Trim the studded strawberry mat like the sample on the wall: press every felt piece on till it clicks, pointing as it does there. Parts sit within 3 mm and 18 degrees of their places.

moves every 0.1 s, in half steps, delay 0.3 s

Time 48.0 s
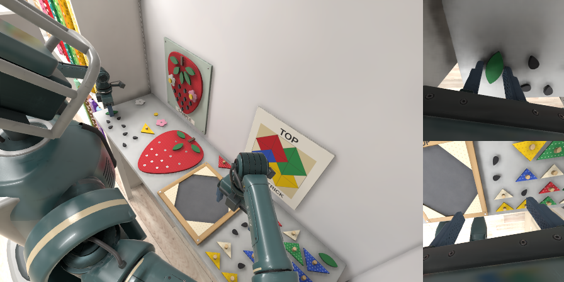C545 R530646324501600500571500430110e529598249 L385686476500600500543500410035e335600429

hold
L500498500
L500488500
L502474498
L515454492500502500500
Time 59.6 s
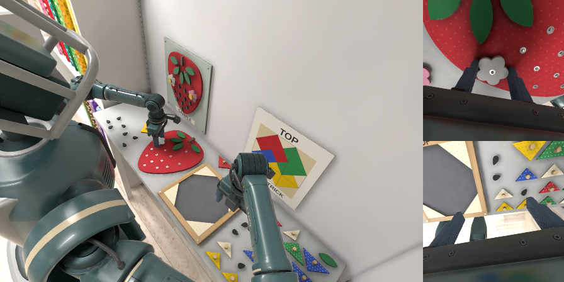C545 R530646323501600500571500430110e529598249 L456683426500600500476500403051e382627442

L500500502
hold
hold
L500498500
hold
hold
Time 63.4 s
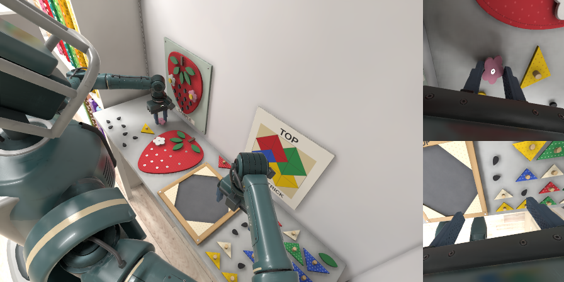C545 R530646324501600500571500430110e529598249 L453681461500600500419500441034e380620444

L563496388500462500500e566516492
L563500388500462500500e575518487
L563500388500462500500e578518483
L563502386498460500500
L559502390500462500500
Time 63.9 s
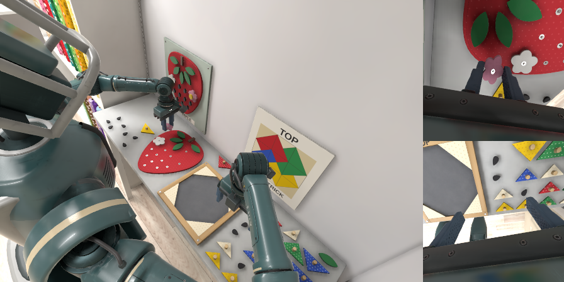C545 R530646324501600500571500430110e529598249 L466672437500600501438501421032e391621444

L551504405500468500500
L541506423500474498500
L528508450500482498500
L517508470500488500500
L508504487
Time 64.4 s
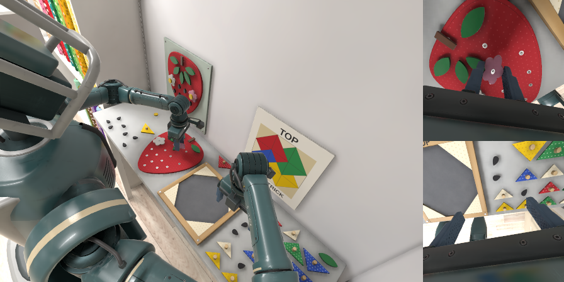C545 R530646324501600500571500430110e529598249 L481673409499600501467500406032e413627437

hold
L500500500
hold
L498502498
L488512487
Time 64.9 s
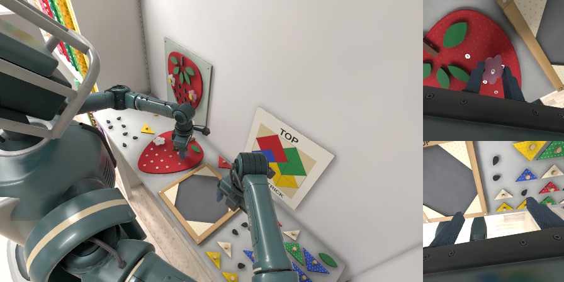C545 R530646324501600500571500430110e529598249 L486674401500600500476500403032e419629433

L479526474
L481532474
L486530482
L493524491
L498520496
L500518500
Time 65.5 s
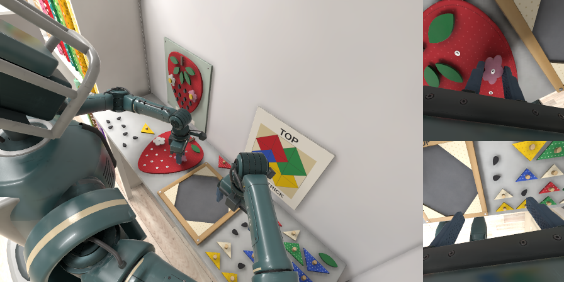C545 R530646324501600500571500430110e529598249 L482678397500600500476500403033e417632433

L500518500
L500518500
L500524500
hold
L500520500500500500490
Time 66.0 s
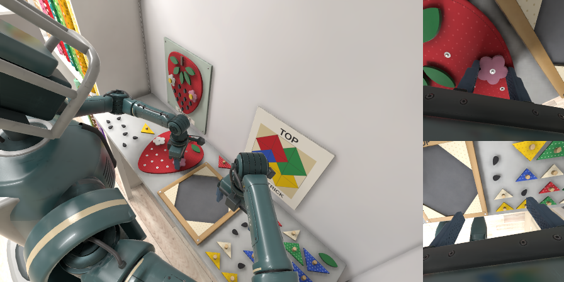C545 R530646324501600500571500430110e529598249 L482683396500600500476500403048e416634432

L500512500500500500490
L500504500500500500509
L500500500
hold
hold
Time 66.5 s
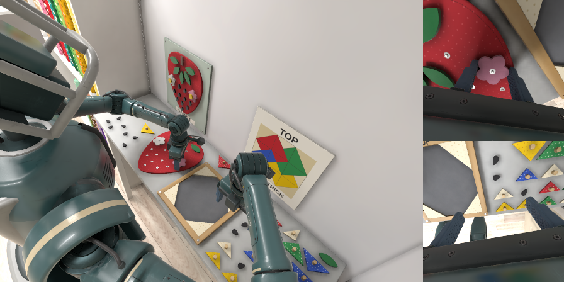C545 R530646324501600500571500430110e529598249 L482683396500600500476500403053e416634432

L500498500
hold
hold
L500486500
L498472504
L490458521
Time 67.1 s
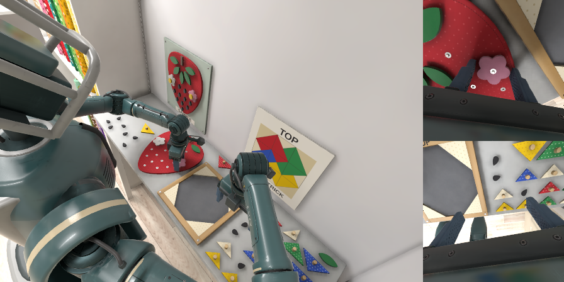C545 R530646324501600500571500430110e529598249 L482683396500600500476500403061e416634432

L477452547e471468528
L463462577e446466537
L454478600500500500474
L447492613
L445498613
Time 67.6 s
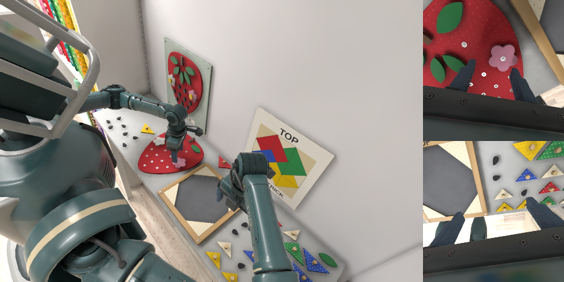C545 R530646324501600500571500430110e529598249 L478674402500600500476500403061e413630435

L445500613
L445500613
L447500615
L445500615500502502500
L445500613
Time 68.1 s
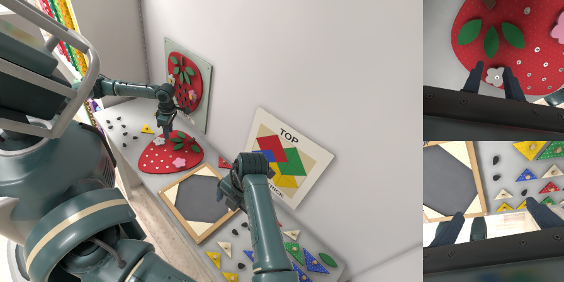C545 R530646324501600500571500430110e529598249 L465672431501600500476500403035e393624443

L447502611500500500500
L447508613e468482502
L450516607500500500500
L458528588
L469540562
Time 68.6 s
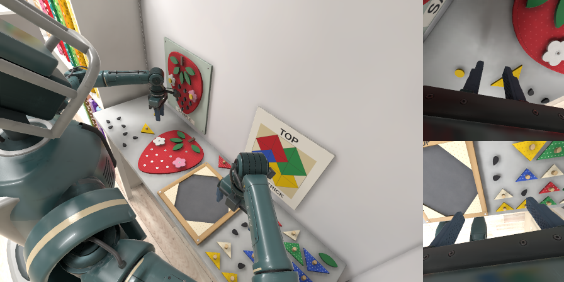C545 R530646324501600500571500430110e529598249 L451673461500600500476500403035e379620444

L482540536
L494530515
L500516504
hold
hold
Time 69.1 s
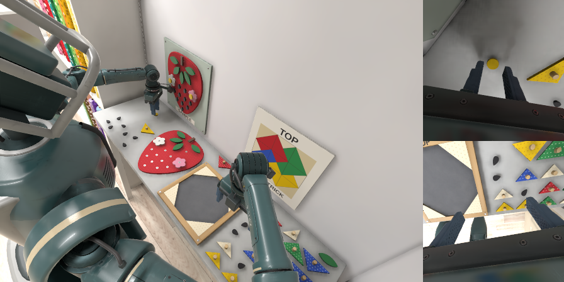C545 R530646324501600500571500430110e529598249 L442681479500600500475500403035e376620444

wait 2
L502512500500500500496
L504520500
L504520498
L500512500500500500488
hold
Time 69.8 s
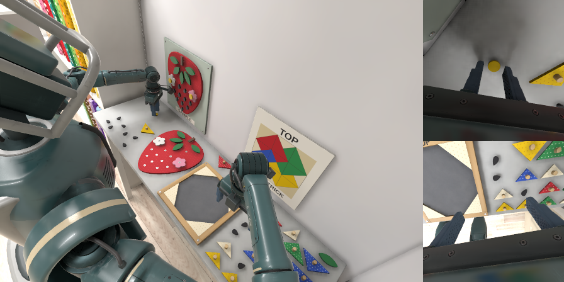C545 R530646324501600500571500430110e529598249 L443683479500600500475500403031e377621444

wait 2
L500500500500500500497
L500490500
L500476498
L504454483
L510440463
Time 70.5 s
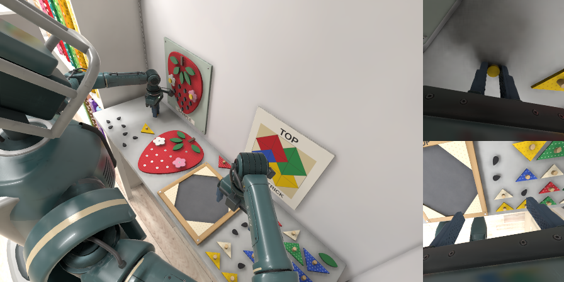C545 R530646324501600500571500430110e529598249 L443685479500600500475500403022e378622444

L520446429
L527462402
L529480386500500500500e496496500
L530492382
L530498380
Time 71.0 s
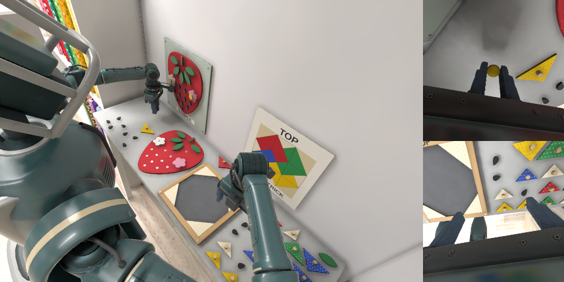C545 R530646324501600500571500430110e529598249 L445674471500600500475500403022e375619444

L530500382
L526500398
L520500419
L515500444
L510500465
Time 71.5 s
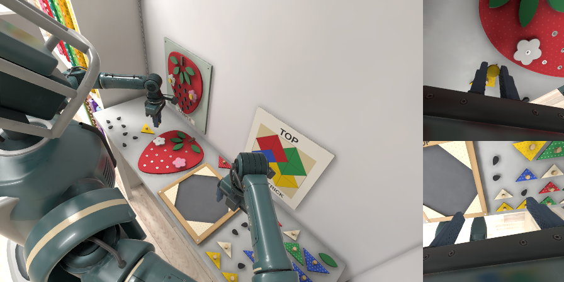C545 R530646324501600500571500430110e529598249 L453671441500600500476501403022e378620444

L504500483
hold
hold
L502520498500500500490
L501538494500500500490
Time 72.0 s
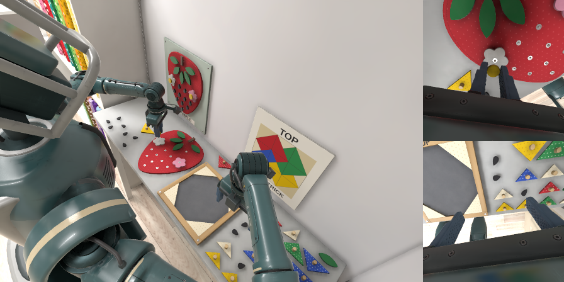C545 R530646324501600500571500430110e529598249 L456671427500600500476500403022e383623444

L499542494500500500490
L500534500
L500526502
L500522500
L500518500
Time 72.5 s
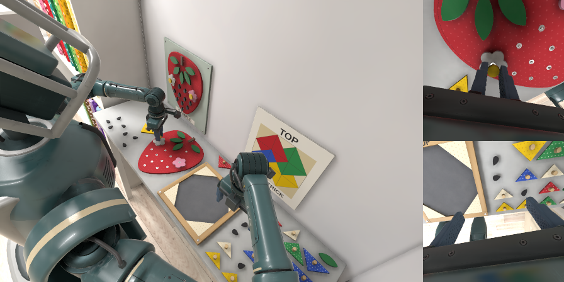C545 R530646324501600500571500430110e529598249 L456677426500600500476500403020e383625443

L500524500
L500524500
L500522500
L500514500
L500504500500500500510
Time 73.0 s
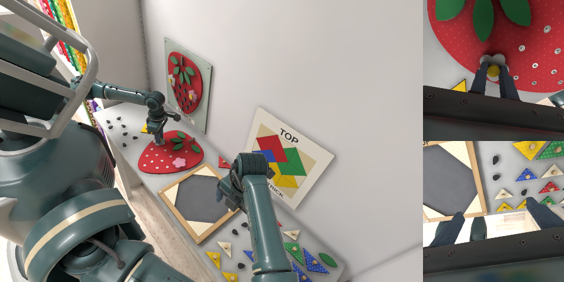C545 R530646323501600500571500430110e529598249 L456680426500600500476500403021e383626442

L500502500500500500508
L500500500
L500496500
hold
hold
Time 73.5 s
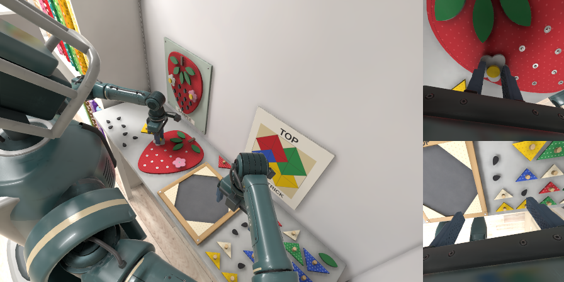C545 R530646324501600500571500430110e529598249 L456681426500600500476500403031e383627442

hold
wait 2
L500488500
L496474500
L478466505500494500500
L455468509500486500500e456474505
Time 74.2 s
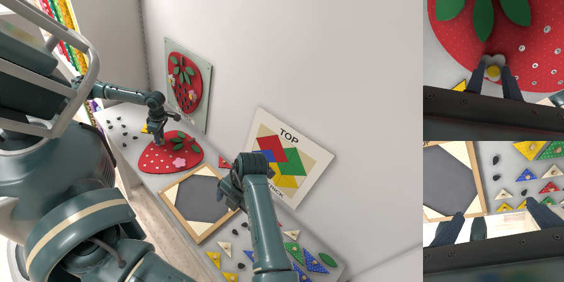C545 R530646324501600500571500430110e529598249 L456680426500600500476500403030e383626442

L429478517500478500500e428468503
L412488521500474500500
L406506521500470500500
L410520521500472500500
L427534517500478502500
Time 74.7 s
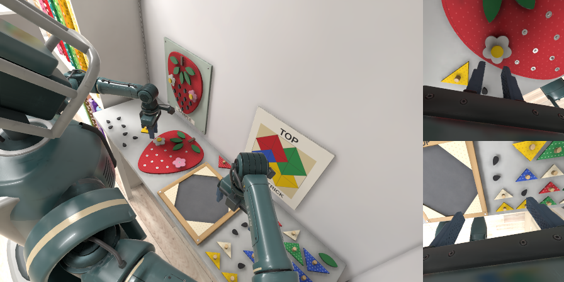C545 R530646324500600500571500430110e529598249 L448673428500600500484500401030e374621443

L451538510500484502500
L474534505
L488526503
L496514502500500500500
hold
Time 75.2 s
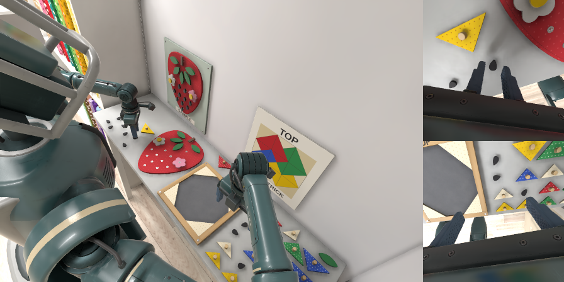C545 R530646324501600500571500430110e529598249 L427679433500600500506500400030e353615439

L500500500
hold
L500500500500500500495
L502502498
L501506494
L501512494
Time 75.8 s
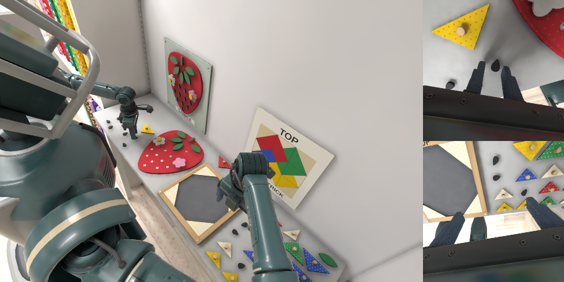C545 R530646324501600500571500430110e529598249 L426682433500600500507500400030e352615438

L500516498
L500516500
L500512500500498500488
hold
hold
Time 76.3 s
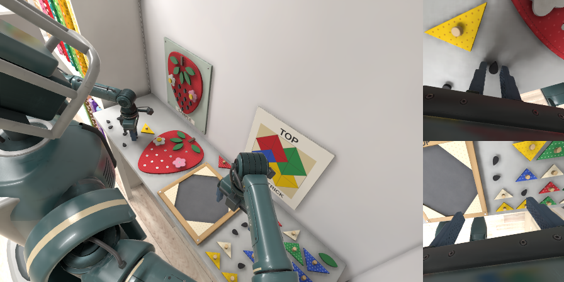C545 R530646324501600500571500430110e529598249 L426684432500600500508500400025e352616438

hold
L500498500500500500497
L500488500
L502474498
L513456488500494500500
L529444476500484500500
L555448453500468500500
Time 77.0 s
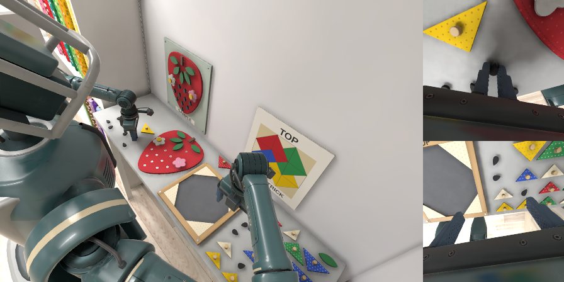C545 R530646324501600500571500430110e529598249 L426685432500600500508500400015e352616438

L575464435500454500500
L586484425500448500500e613544517
L588496425500446500500e616544508
L576504432500452498500e604538498
L560506446500462498500
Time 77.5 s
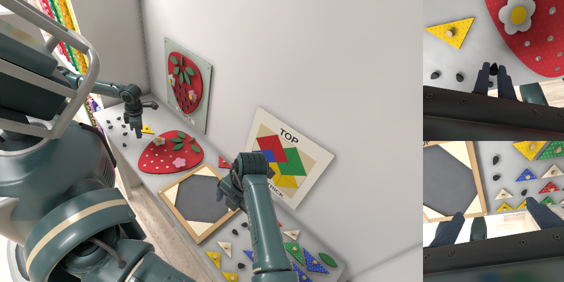C545 R530646324501600500571500430110e529598249 L436673423500600500529500404015e364620442

L540506465500474498500
L526508479500484500500
L511506491
hold
L500500500
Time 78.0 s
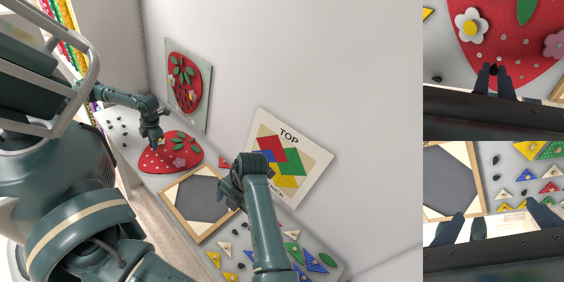C545 R530646324501600500571500430110e529598249 L454673408500600500562500422015e388629441

hold
L500504500500500498493
L500518500500500500493
L500534500500500500493
L500540500
L500534500
